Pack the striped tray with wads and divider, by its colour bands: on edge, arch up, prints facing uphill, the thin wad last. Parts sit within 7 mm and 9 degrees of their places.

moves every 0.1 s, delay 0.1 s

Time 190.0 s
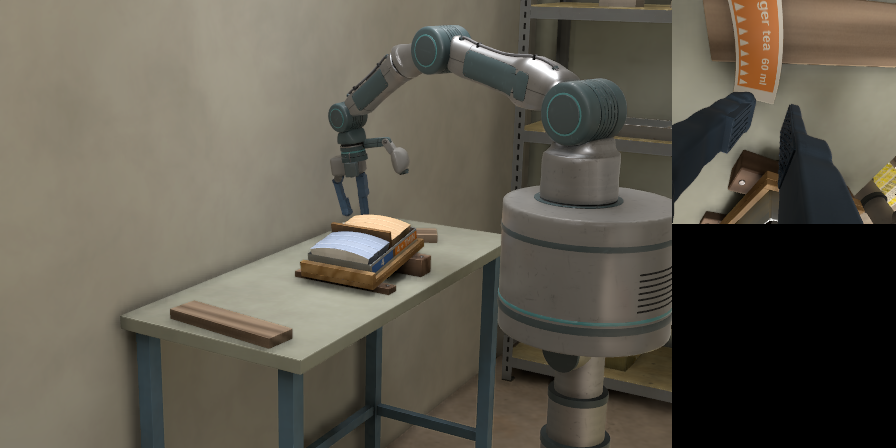C515 R516659870516599495594483472028e558547808

hold
hold
hold
hold
R501498498
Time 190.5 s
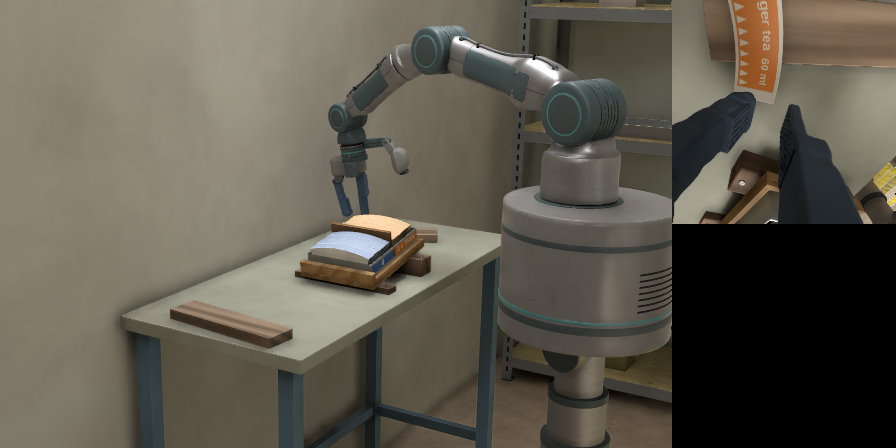C515 R516659870516599495594483471028e558547808

R501498497
hold
hold
hold
R501501500500500500540
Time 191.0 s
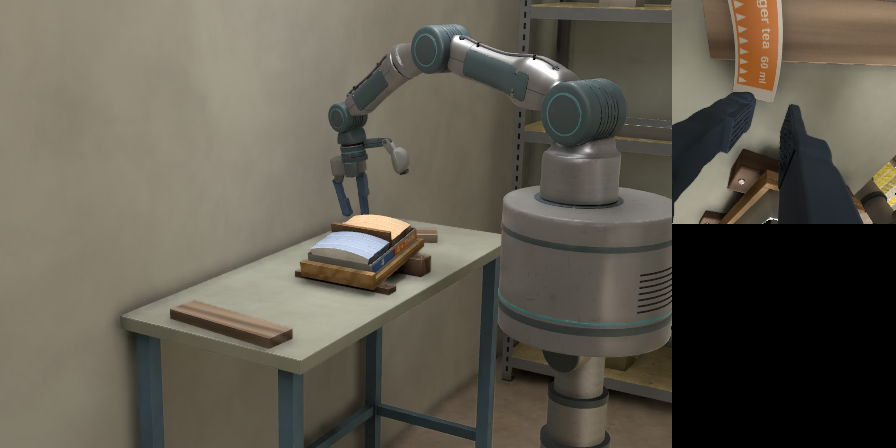C515 R517659869516599495594483471028e558546808

R501505500
R501511500
R501515500
R501517501501499500500
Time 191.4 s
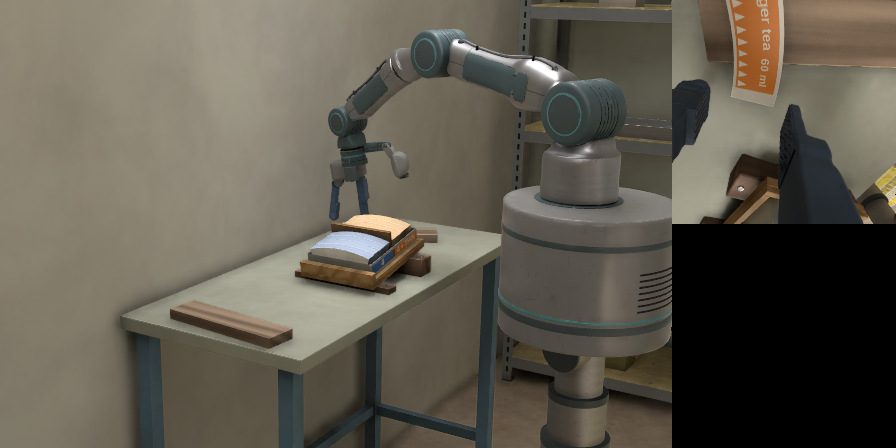C515 R517663869516599495594483471068e558549809

R502518501
R501518501
R501516501
R499511500
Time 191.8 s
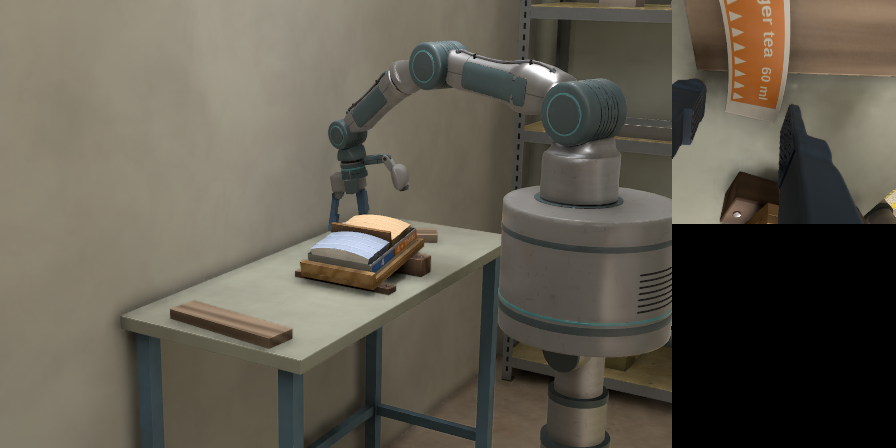C515 R517671870516599495595483472068e557555810

R499506499
R499502499
hold
hold
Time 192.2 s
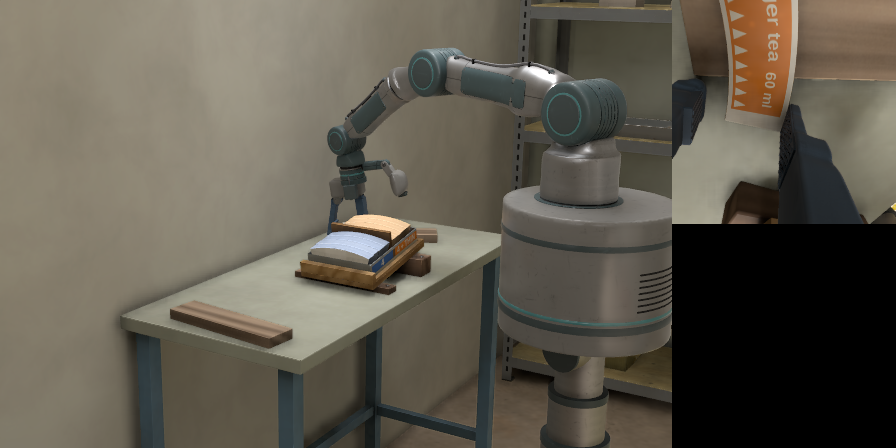C515 R516674871516599495595483472068e557559810

hold
R501498499500500501460
R501498499500500501460
R501498499500500500460
R501499499500500500460
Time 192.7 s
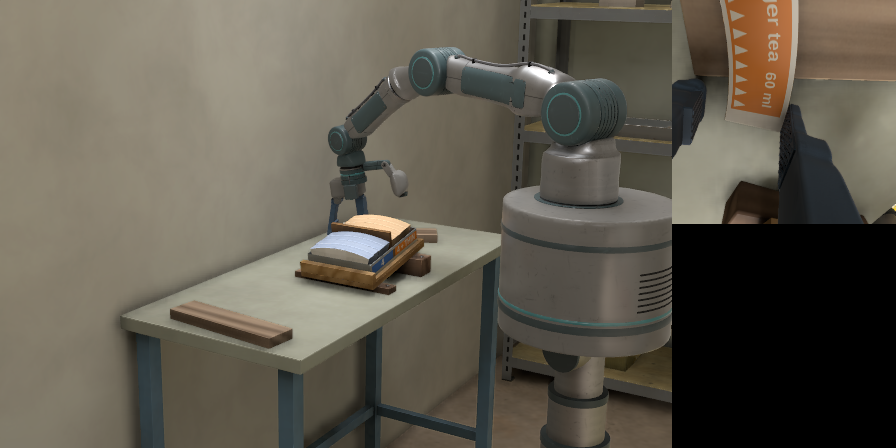C515 R516674871515599495595484472067e557559810

R501499499500500500460
R501499499500500500490
R501499499500500500490
R501499499500500500490
R502496498
R504491496
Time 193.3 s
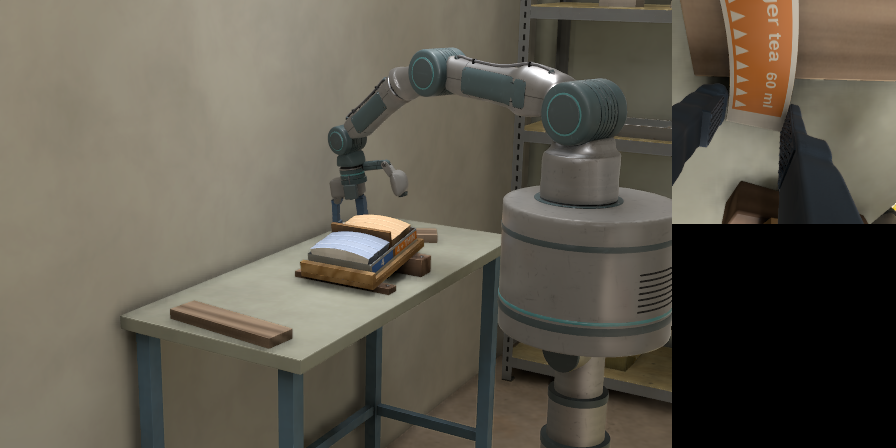C515 R516674871516599495595484472052e557559810

R511485491500501499500
R520479484500502498500
R531479475500503497500
R541484468500504497500
